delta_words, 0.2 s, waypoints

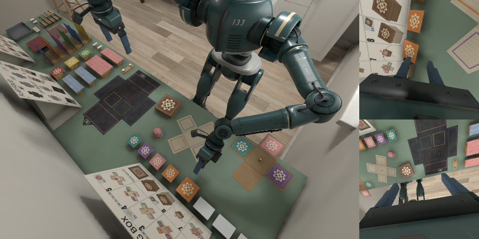R -268 424 583, 0 100 0, -74 0 67, 110. L 22 738 186, -41 78 -46, 52 62 59, 42. Base. Camera 1643, -7 87 49, 100 8 0

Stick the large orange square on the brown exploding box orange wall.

R right 0 L left 32 down 11 near 16 tipnear 4 tipleft 3 B500500500
